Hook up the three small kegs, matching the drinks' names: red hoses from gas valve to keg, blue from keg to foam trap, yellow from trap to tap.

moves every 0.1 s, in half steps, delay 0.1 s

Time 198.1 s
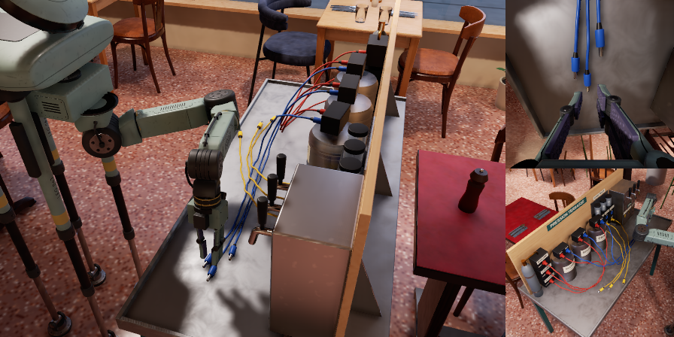C538 R469711435499598480594494465025e472667536

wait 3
R501510504
R504522510500498500500
R509542515
R511556518500496498500e499526520
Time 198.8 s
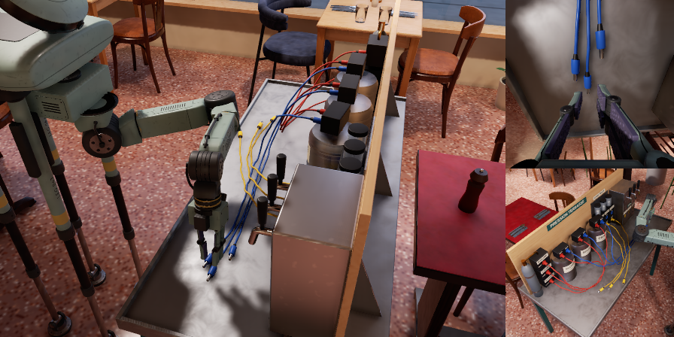C538 R469715436499598480594494466025e472670538

R506556513e499522518
R501544506500500500500e500518510
R500530502
R500516500
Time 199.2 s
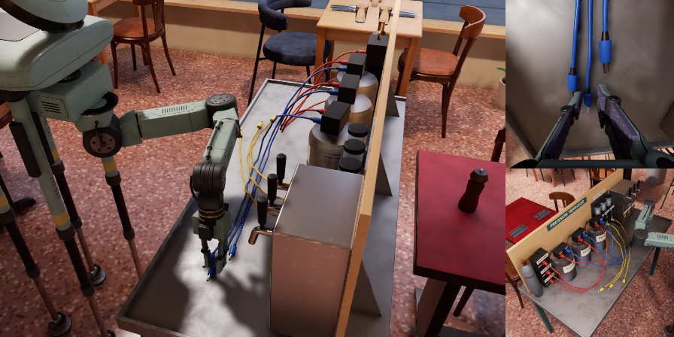C538 R470725438500598480594493467025e472673541

R500506500
hold
R500502500500500500475
hold
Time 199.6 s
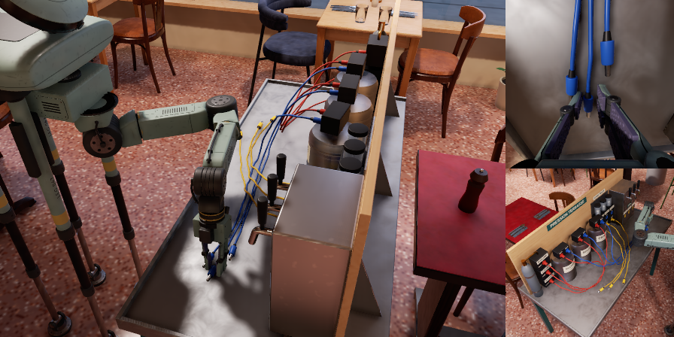C538 R470727438500598480594494467024e472674541

hold
hold
hold
hold
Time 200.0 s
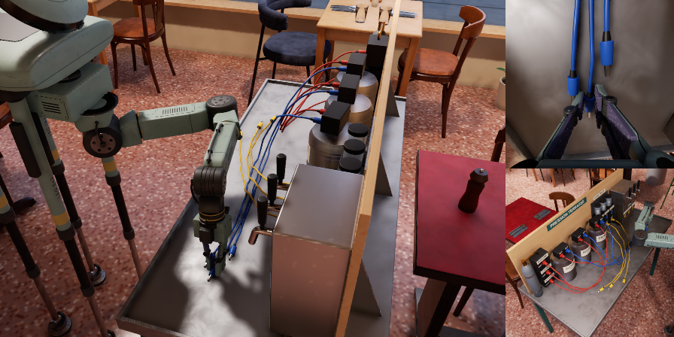C538 R470727438500598480594493467016e472674541

hold
hold
hold
hold
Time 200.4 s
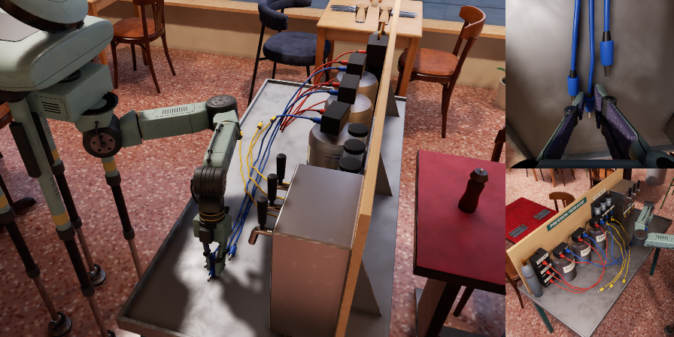C538 R470727438500598480594493467015e472674541

R500498500
R500490502
R503474504500496500500
R506460509500492500500
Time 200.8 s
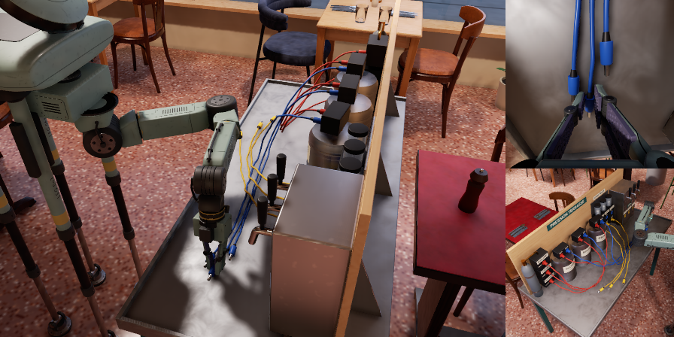C538 R470725439500598480594493468015e472674541

R512452526500484500500
R521450543500472500500e486464539
R534452561500458498500
R549458573500448498500
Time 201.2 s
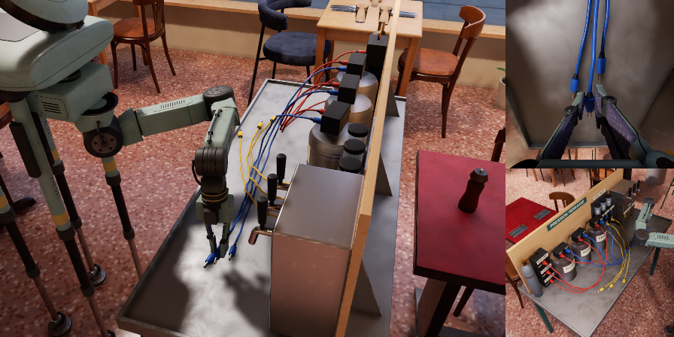C538 R474715446504598480598493484015e470669546

R561462577500442500500e473472559
R571466575502442500500e474468549
R583464573502442498500e476470538
R591464572502440498500e477472534
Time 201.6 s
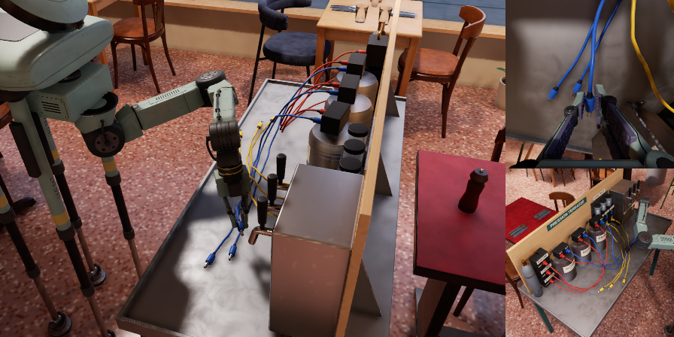C538 R488707462512598484596492527015e465662559

R591466572502440498500e481472521
R591466572502442498500e484472515
R591464570502442498500e489474506
R590464568502442498500e493474497
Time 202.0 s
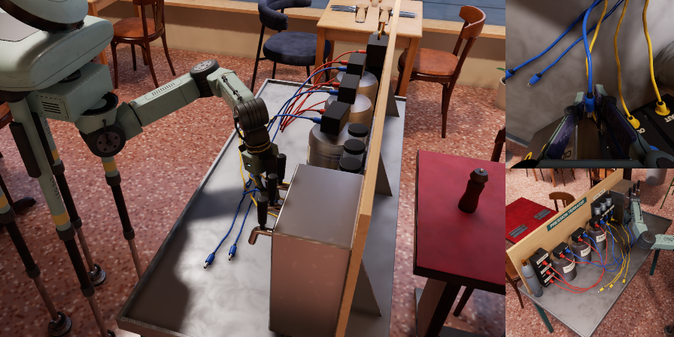C538 R511698480519598492570492571015e460655564

R590466568502444498500e496474490
R585468561502448498500e501478482
R581474547502458498500e509484470
R574480532502468498500
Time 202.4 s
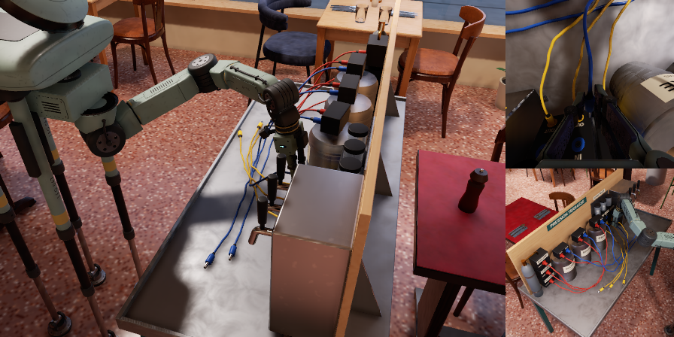C538 R528691493521598500541491591015e460651562

R557488515502480498500
R541494501502490498500
R523498494
R512500496
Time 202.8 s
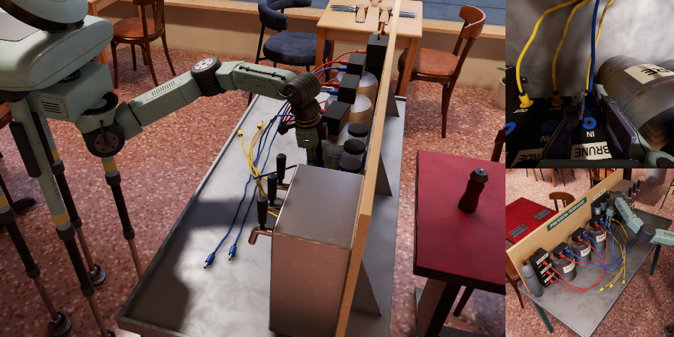C538 R539689496521598504528490595015e463650555

R504500497
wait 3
R500500500
hold
hold
R504502499
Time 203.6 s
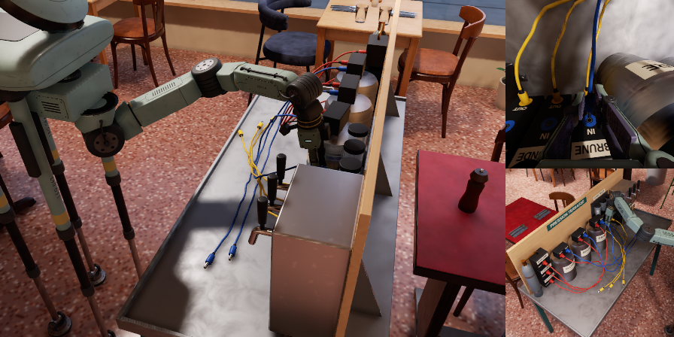C538 R540689496521598504529490595015e464650554

R506502499
R510502496
R515500495500500498500
R517500495
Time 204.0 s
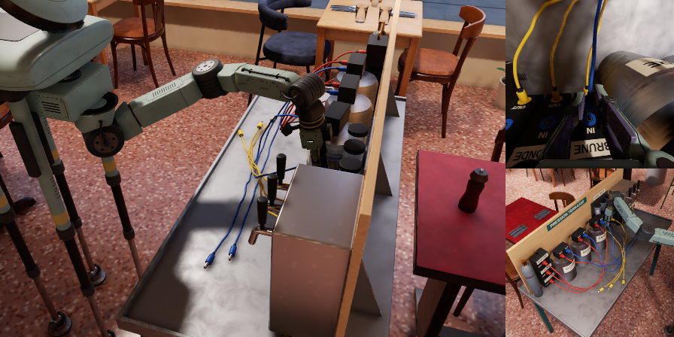C538 R542690495521598504528490595015e464651552

R517500495
R513500496
R515502495499500496500
R515502495
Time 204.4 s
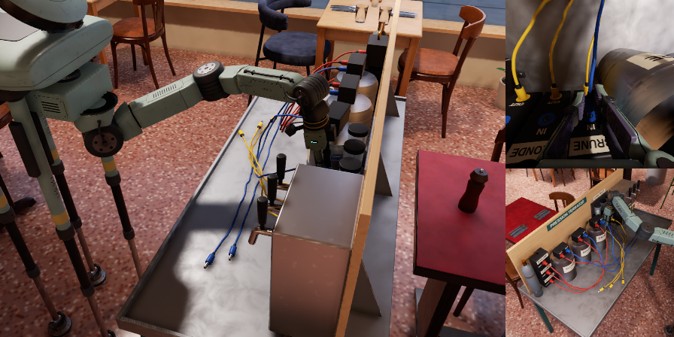C538 R544689495520598505528490595015e465651549

hold
hold
R512502496
R510502496
R506502497
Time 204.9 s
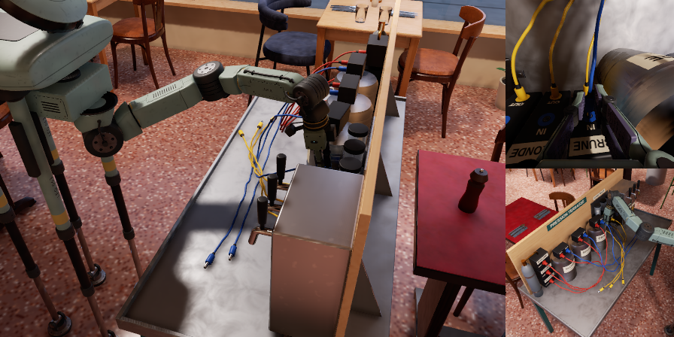C538 R544690495521598505528489595015e465651549

R502500500
R502500500500500498500
hold
hold
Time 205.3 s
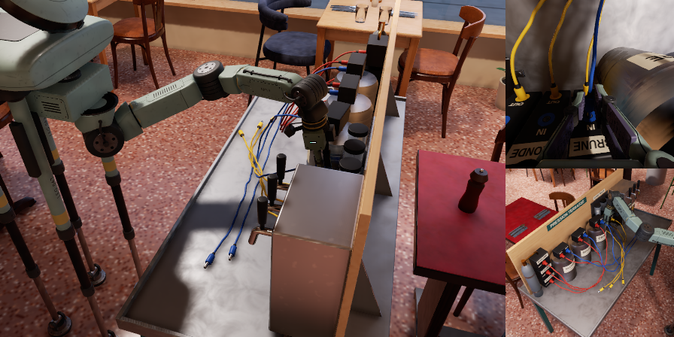C538 R544690495522597504528489595015e465651551

hold
R504500497
hold
R504500499
hold
R504502499
R504500499
R504498499
hold
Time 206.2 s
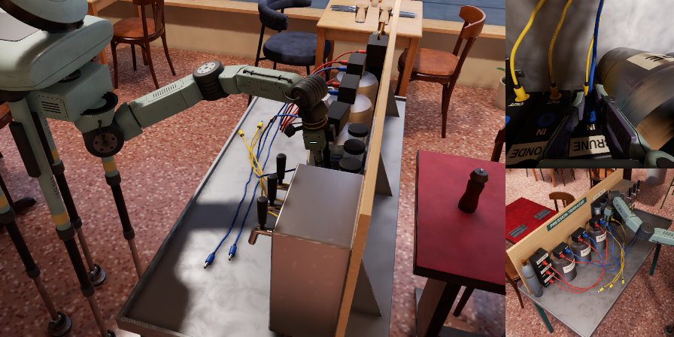C538 R544690495522597504528489595015e465652550

R504498497
R503500495
hold
hold
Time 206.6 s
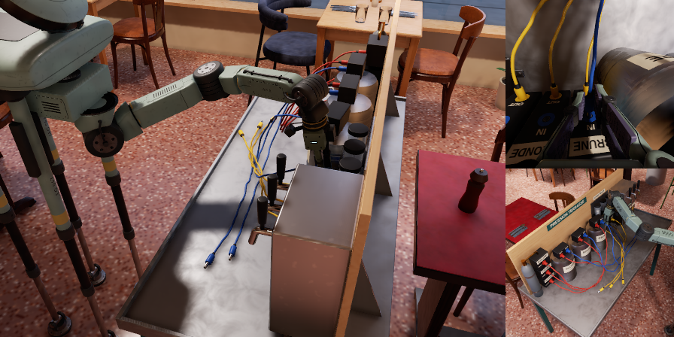C538 R544690495522597505528489595015e465652550

R504502497
R504504497
hold
R504504499
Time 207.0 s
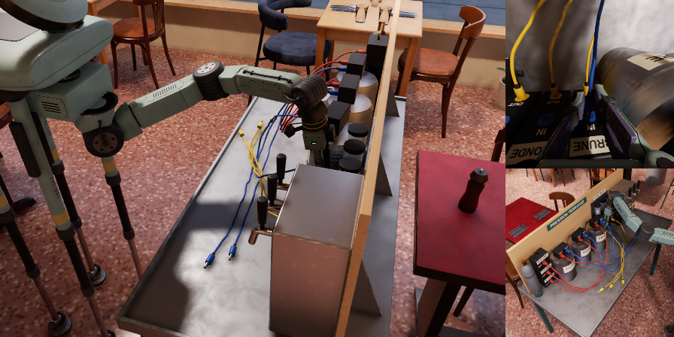C538 R544690495522597505528489595015e465652550

R502500500
hold
R502500498
R504500497
R506498497
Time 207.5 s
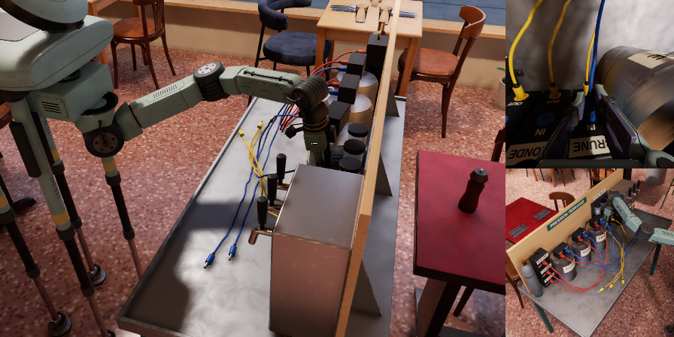C538 R545690495523597504528489595015e465652550

R506498499500500498500
R506500499
hold
R506500499
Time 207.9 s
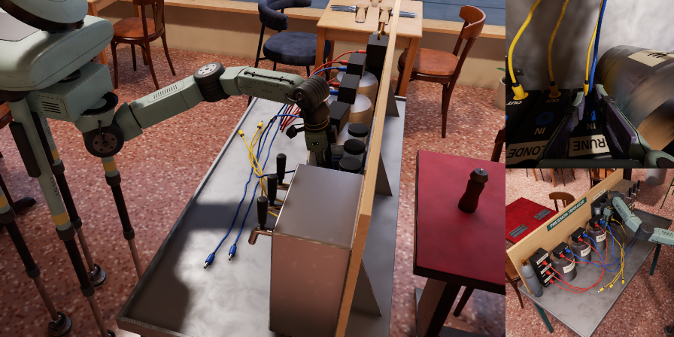C538 R545690494523597505528489595015e466652549

R508500497
hold
hold
R506498499
